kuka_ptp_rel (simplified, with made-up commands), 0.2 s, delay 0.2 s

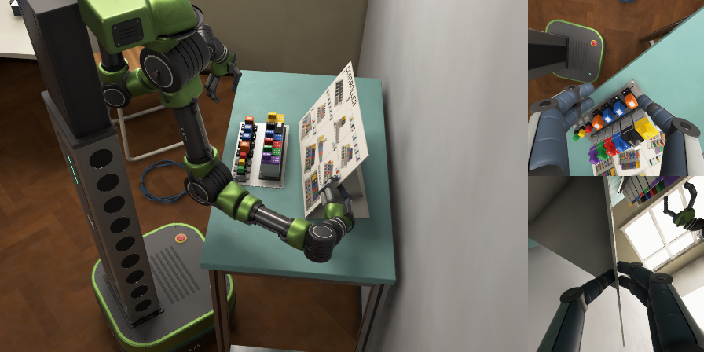R joints 65 4 88 73 -88 -152, 425 -435 137, 54 84 5, -74 45 50, 0, tips 0 -7 145, 12 8 146, -12 8 147. L joints -38 -9 140 -28 -99 -146, 357 68 153, 0 0 -100, 99 14 0, 61, tips 0 39 146, 12 -39 147, -12 -39 147. Torso joints 637. Base. Camera -328 -1217 1303, 37 57 -73, 84 -54 1

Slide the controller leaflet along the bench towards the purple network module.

R: PTP_REL {A1 1.99, A2 1.80, A3 -2.19, A4 0.00, A5 -1.79, A6 -0.95}
L: GRIP(60.8)
